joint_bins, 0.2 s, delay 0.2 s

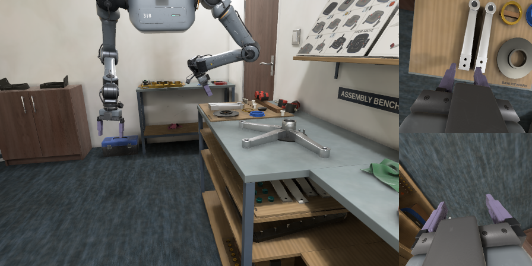R joints -42 12 -4 112 2 -68 21, 172 -295 -10, 4 -11 -99, -21 -97 10, 94. L joints 1 44 -122 122 -32 -107 -120, -172 265 110, 0 42 -91, 100 -1 0, 45. Torso joints 540. Base. Camera 1425 -28 363, -94 13 -30, 15 99 -3

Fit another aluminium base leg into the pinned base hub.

128 128 128 128 128 128 128 255 135 124 122 114 122 141 139 108 128 128 128 128
